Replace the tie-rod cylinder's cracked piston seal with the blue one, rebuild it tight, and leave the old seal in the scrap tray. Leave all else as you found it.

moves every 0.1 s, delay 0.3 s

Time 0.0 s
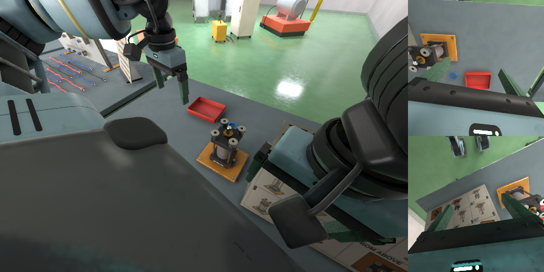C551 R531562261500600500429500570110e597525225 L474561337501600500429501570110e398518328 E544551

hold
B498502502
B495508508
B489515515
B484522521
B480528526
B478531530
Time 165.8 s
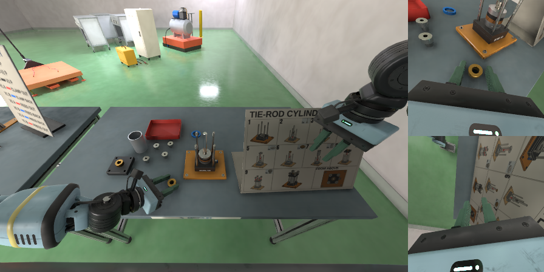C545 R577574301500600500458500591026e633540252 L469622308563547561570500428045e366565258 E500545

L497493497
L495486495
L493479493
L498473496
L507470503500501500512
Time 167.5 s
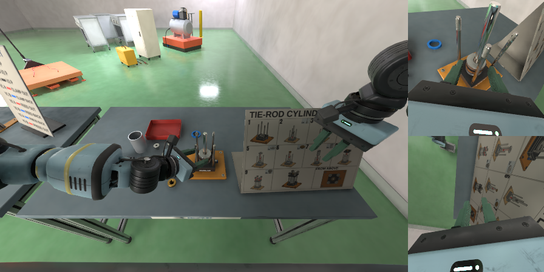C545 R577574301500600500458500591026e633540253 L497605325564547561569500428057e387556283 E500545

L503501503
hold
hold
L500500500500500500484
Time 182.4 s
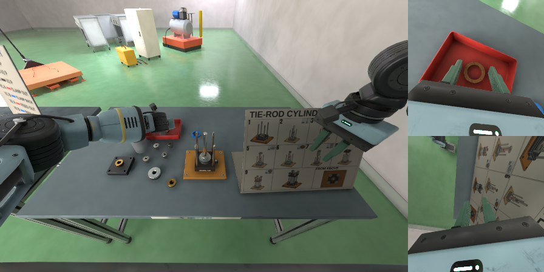C545 R577574301500600500458500591026e633540253 L447621384484571569597500523060e408552293 E500545

L500487500500501500500
L501480499
L507479497502504500500
L516482492505509501500
L528487487508516501500
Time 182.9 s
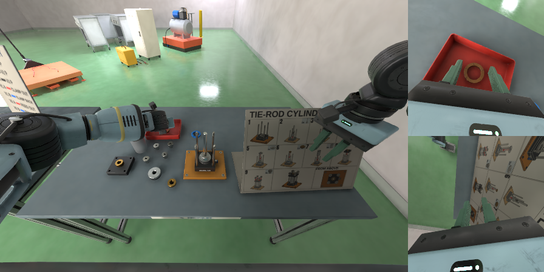C545 R577574301500600500458500591026e633540252 L447619384484571569597500523060e407550293 E500545

L540493482511524501500
L548498478513529500500
L551501474512531498500
L548506473510529497500
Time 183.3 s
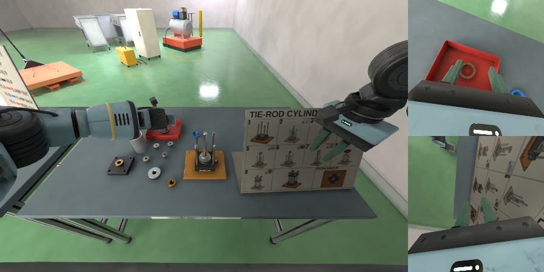C545 R577574301500600500458500591026e633540252 L454610380493565575600500509060e403547292 E500545

L541511473508523498500
L530514477505516498500
L518513484502509498500
L509509491501504499500
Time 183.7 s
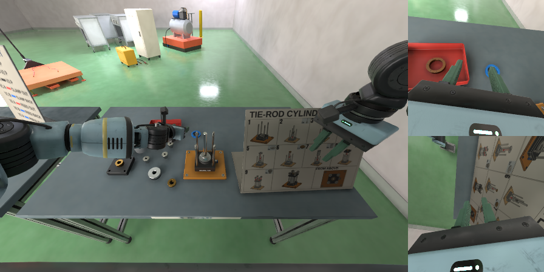C545 R577574301500600500458500591026e633540253 L474610369529551581594500466060e397552289 E500545

hold
hold
hold
hold
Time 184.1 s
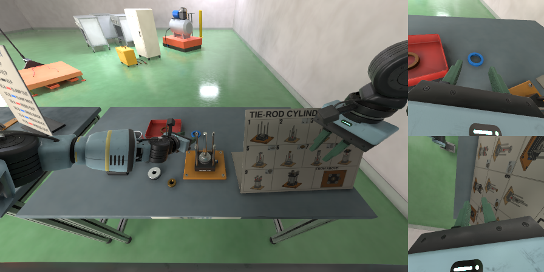C545 R577574301500600500458500591026e633540252 L483615362542547578588500452060e397558288 E500545

hold
L502504505
L505507511
L509511518
L511513523499500500500
L510512522
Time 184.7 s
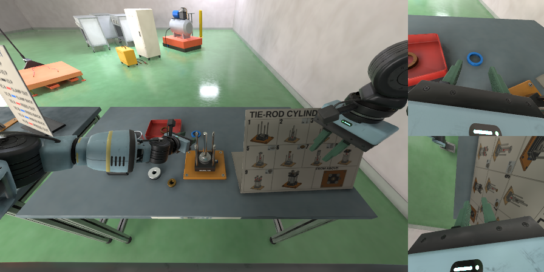C545 R577574301500600500458500591026e633540253 L484616363543546578588500452060e397559288 E500545

L509508518
L506505512
L504502508
L502501504
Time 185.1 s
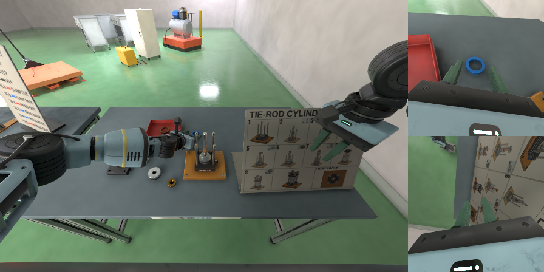C545 R577574301500600500458500591026e633540252 L488621371543547577588500452060e406562291 E500545

hold
L500500500
L500499500500500500485
hold
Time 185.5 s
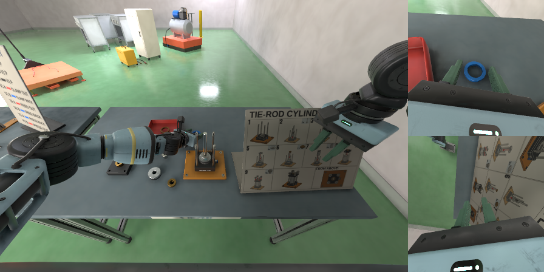C545 R577574301500600500458500591026e633540252 L490622375543547577588499452060e410563292 E500545

L500500500
hold
hold
hold
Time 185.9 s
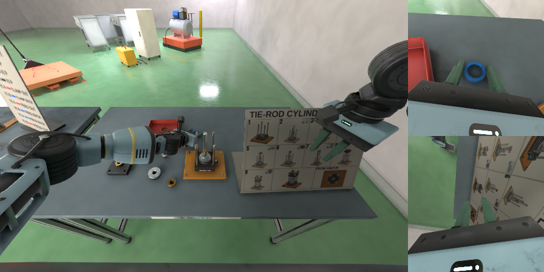C545 R577574301500600500458500591026e633540253 L490622375543547577588499452052e410563292 E500545

L500494500
L500486500
L500476500501501500500
L499469498501503500500
L496461492502507499500
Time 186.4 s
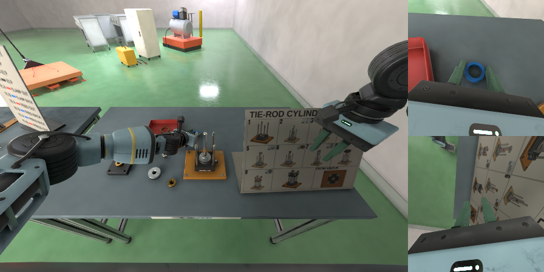C545 R577574301500600500458500591026e633540252 L490621375543547577588499452045e410562292 E500545

L495456484503511498500
L495455475503512498500
L499455469502510498500
L502456464501508499500
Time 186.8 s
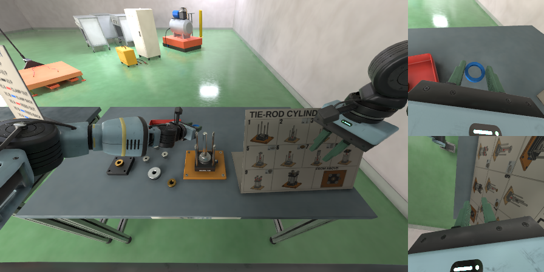C545 R577574301500600500458500591026e633540252 L490608374547545576585500447045e405553292 E500545

L505459461501507499500
L507462459500505499500
L509466457499504500500e491467489
L512471454499504501500
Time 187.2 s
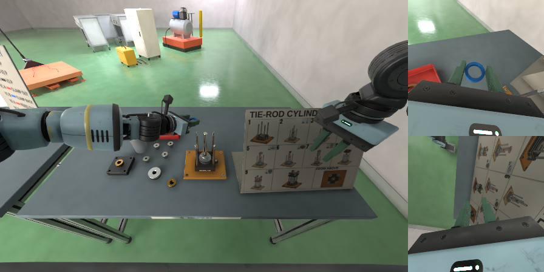C545 R577574301500600500458500591026e633540252 L488589361559542569576500435045e393539287 E500545

L515477453498504502500
L518487458497503503500
L521498466497503503500
L519508483498502502500
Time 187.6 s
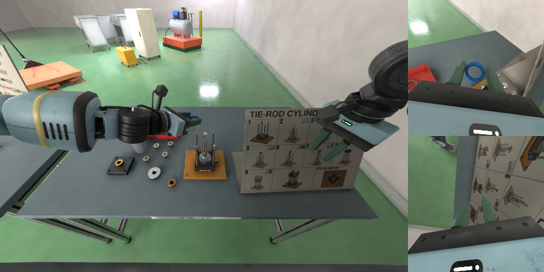C545 R577574301500600500458500591026e633540252 L492574342563542565572500430045e388526282 E500545

L514514499499501501500
L508521504
L503526501
L500532499
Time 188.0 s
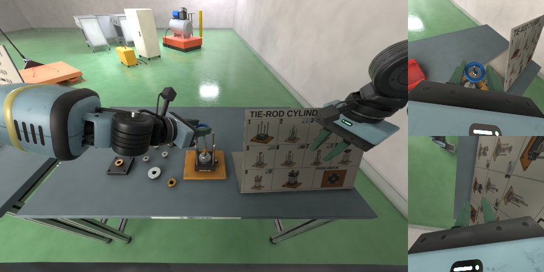C545 R577574301500600500458500591026e633540253 L499572328564547561569500428045e392521283 E500545

L499538500
L499542500
L500541500
L500533500
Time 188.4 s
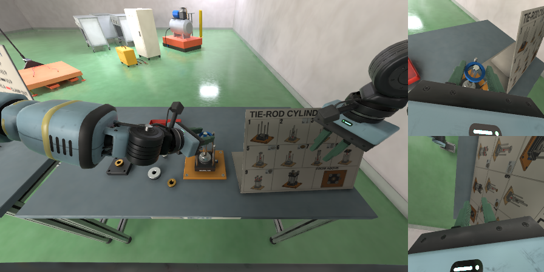C545 R577574301500600500458500591026e633540252 L501583328564547561569500427046e394530287 E500545

L500523500
L500512499
hold
hold
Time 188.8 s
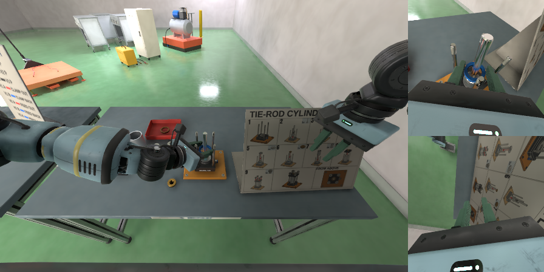C545 R577574301500600500458500591026e633540252 L501600329564547561569500427048e395544288 E500545

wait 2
L500501500
L500503500
L500504500
L500505500
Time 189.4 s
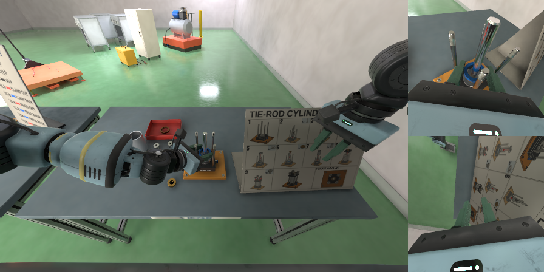C545 R577574301500600500458500591026e633540252 L501603328564547561569500427048e395547288 E500545

L500505500
L500505500
L500505500
L500505500
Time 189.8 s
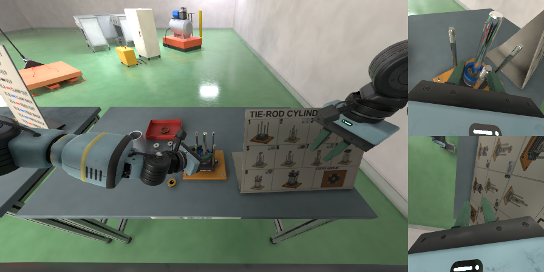C545 R577574301500600500458500591026e633540252 L501604329564547561569500427048e395548288 E500545

L500505500
L500506500
L500506500
L500505500
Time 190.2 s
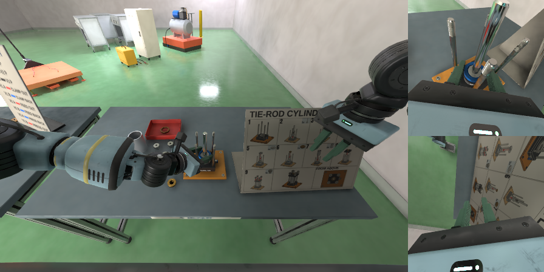C545 R577574301500600500458500591026e633540252 L501607329564547561569500427048e395550288 E500545

L500503500
hold
hold
L500500500500500500500
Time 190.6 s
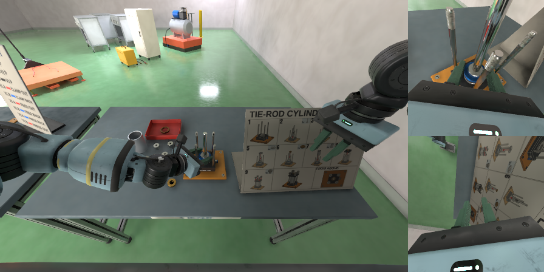C545 R577574301500600500458500591026e633540252 L501609329564546561569500427048e395552288 E500545

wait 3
L500500500500500500510
L500500500500500500509
hold
hold
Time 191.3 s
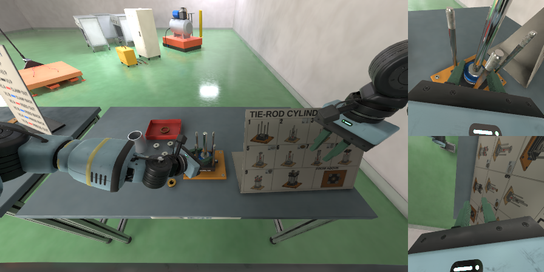C545 R577574301500600500458500591026e633540252 L501609329564546561569500427048e395552288 E500545

L499501499
L497502497
L492501492499500501500
L485499486
L479496480
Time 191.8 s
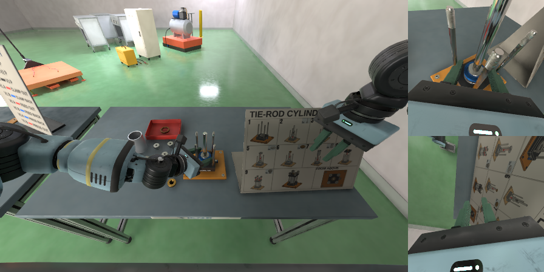C545 R577574301500600500458500591026e633540252 L501609328564546561569500427057e395552288 E500545

L473494475
L467494474
L461498476500498500500
L456502480500497500500
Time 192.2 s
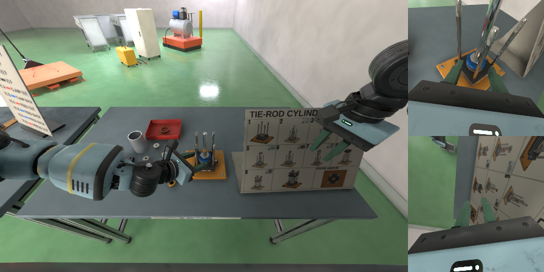C545 R577574301500600500458500591026e633540252 L493608321564547561569500427057e389552285 E500545

L451507485500496500500
L448510489500495500500
L447512489500495500500
L448511489500495500500
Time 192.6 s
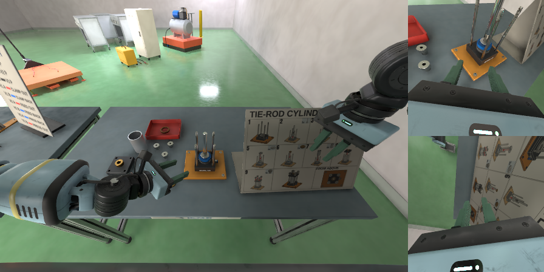C545 R577574301500600500458500591026e633540252 L478607313562547562571500429057e373551271 E500545

L451511490500495500500
L458509492500496500500
L469507494500497500500
L482504497500498500500
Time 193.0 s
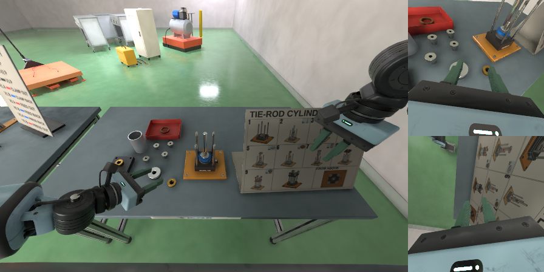C545 R577574301500600500458500591026e633540252 L453612308557547567576500435057e358552249 E500545

L492502499
hold
hold
hold
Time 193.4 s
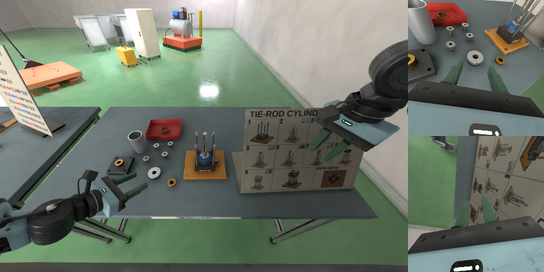C545 R577574301500600500458500591026e633540252 L441615306554547570579500438057e353552234 E500545

hold
L504504505
L508508511e506502522
L513513517e510505532
L516515521e512508534
L515513520
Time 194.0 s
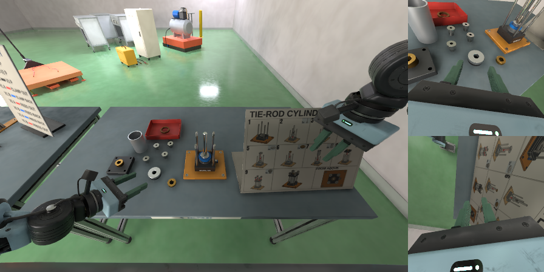C545 R577574301500600500458500591026e633540253 L442615307554547570579500439057e353552235 E500545

L512508517
L509506511
L506503507
L502501504
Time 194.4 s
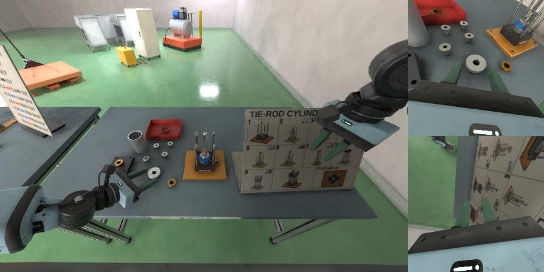C545 R577574301500600500458500591026e633540252 L448621315554547570579500438057e358555248 E500545

hold
hold
L500500500500500500484
hold
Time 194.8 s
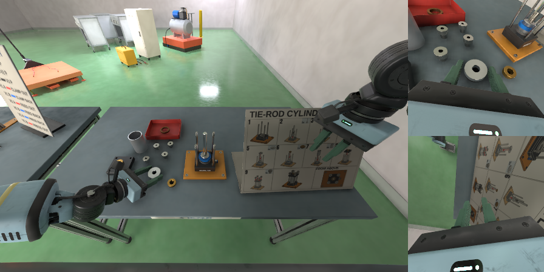C545 R577574301500600500458500591026e633540252 L451623318554547570579500439057e361556253 E500545

hold
hold
hold
L500500500500500500493
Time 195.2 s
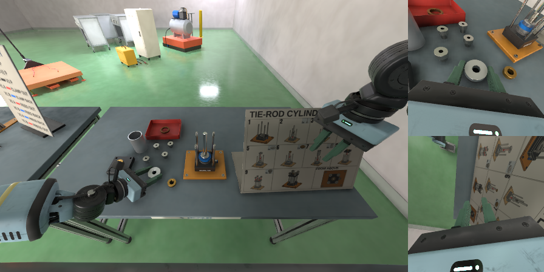C545 R577574301500600500458500591026e633540252 L451623318554547570579500439048e361556253 E500545

L500500500500500500504
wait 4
L500496500
L500490500
L501481500
L504474499
L512468499500501500500
L521465498500503500500
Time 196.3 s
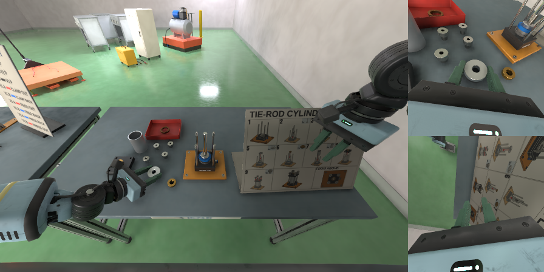C545 R577574301500600500458500591026e633540252 L451621318554547570579500439047e360555253 E500545

L531462497500504500500
L538461496500505500500
L541461495500505500500e521472531
L541461495500505500500
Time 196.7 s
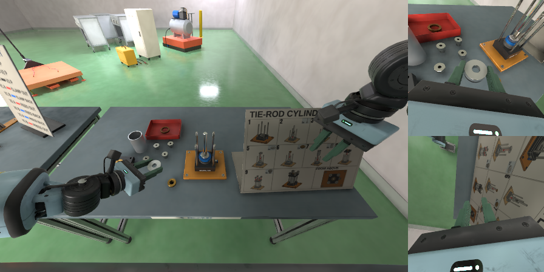C545 R577574301500600500458500591026e633540253 L454610318555547569578500438047e360549254 E500545

L540463495500505500500
L536466496500505499500
L527474497500504499500
L517484498
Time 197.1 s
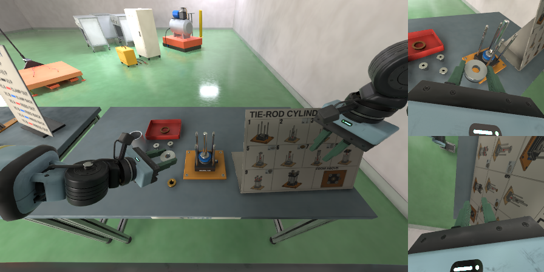C545 R577574301500600500458500591026e633540252 L472591315560547564573500432047e368537266 E500545

L508492499500501500500
hold
hold
hold
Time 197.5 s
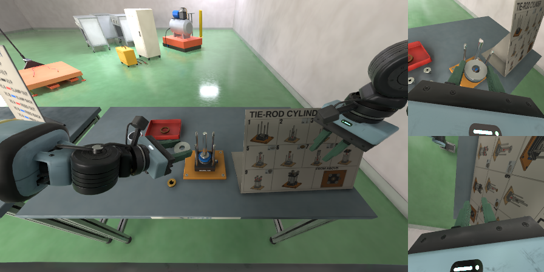C545 R577574301500600500458500591026e633540253 L484580313564547561569500428047e377528273 E500545

L500500500
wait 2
L505494505
L511489510
L518485517
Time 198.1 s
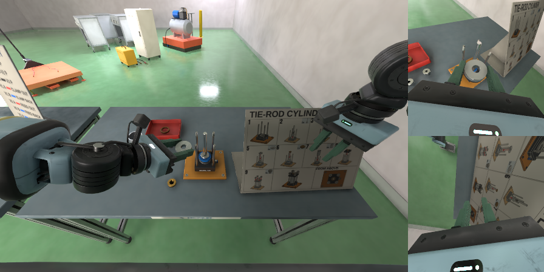C545 R577574301500600500458500591026e633540252 L485579313564547561569500427047e377527274 E500545

L523484522
L525489524
L524496523
L519503519
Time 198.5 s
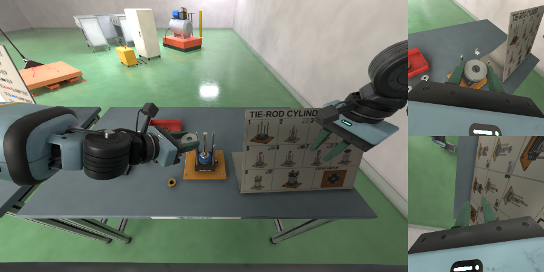C545 R577574301500600500458500591026e633540253 L489575317564547561569500427047e382523276 E500545

L514507513
L507508507
L502508502
hold
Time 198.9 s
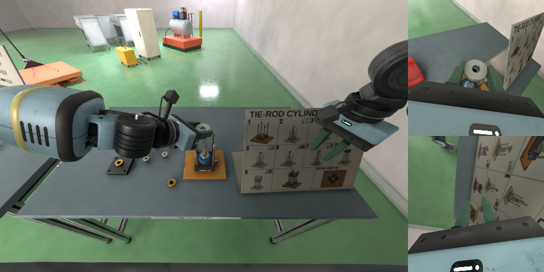C545 R577574301500600500458500591026e633540252 L499573327564548560569500427047e392521283 E500545

hold
hold
L500501500
L500502500
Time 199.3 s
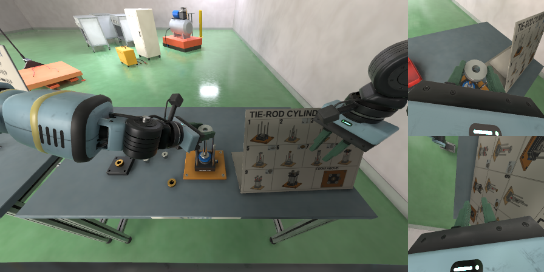C545 R577574301500600500458500591026e633540252 L501576329564547561569500427047e395523285 E500545

L499504500
L500504500
L500504500
L500504500
L500504500
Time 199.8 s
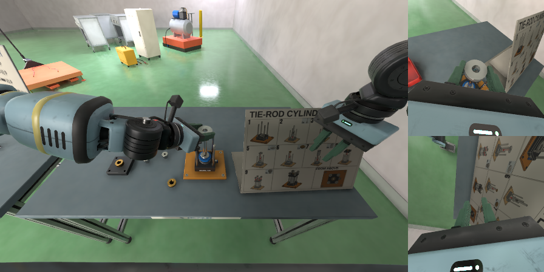C545 R577574301500600500458500591026e633540252 L501578329564547561569500427047e394524285 E500545

L500503500
hold
hold
hold
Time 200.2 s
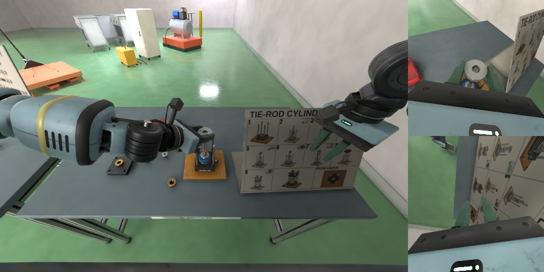C545 R577574301500600500458500591026e633540252 L501579329564547561569500427047e394526286 E500545

L500504500
L500510500
L500519500
L499526500
L499531500
